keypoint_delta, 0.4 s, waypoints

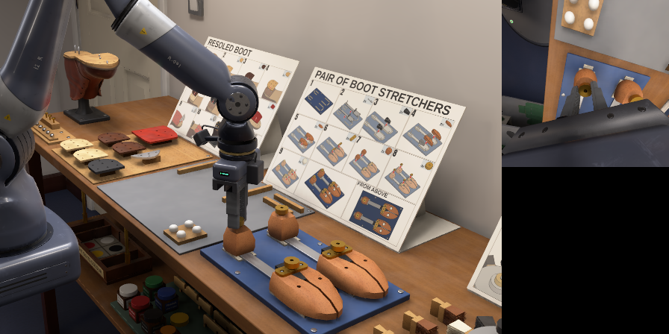R -17 502 1042, 1 100 -1, 37 1 93, 23. Base. Camera 577, 1 36 93, 100 -2 0

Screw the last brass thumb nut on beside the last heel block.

R501501500496501535502500465
